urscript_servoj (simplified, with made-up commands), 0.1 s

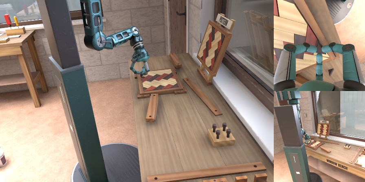R joints -17 -12 101 -38 -99 -80, 299 0 850, -2 2 -100, -7 100 2, 16, tips 0 -16 136, 14 8 136, -14 8 136. Torso joints 824. Base. Camera -354 -1180 1479, 40 78 -48, 86 -50 -10
servoj([-0.2984, -0.2013, 1.7705, -0.6641, -1.7253, -1.3977])
rq_move(227)
set_thumb([0.000, -0.016, 0.136])
set_index([0.014, 0.008, 0.136])
set_middle([-0.014, 0.008, 0.136])
set_torso([0.824])
set_base([0.000, 0.000, 0.0000])

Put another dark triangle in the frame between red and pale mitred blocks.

servoj([-0.2714, -0.1957, 1.7415, -0.6375, -1.6985, -1.4006])
rq_move(232)
set_thumb([0.000, -0.016, 0.135])
set_index([0.013, 0.008, 0.136])
set_middle([-0.013, 0.008, 0.136])
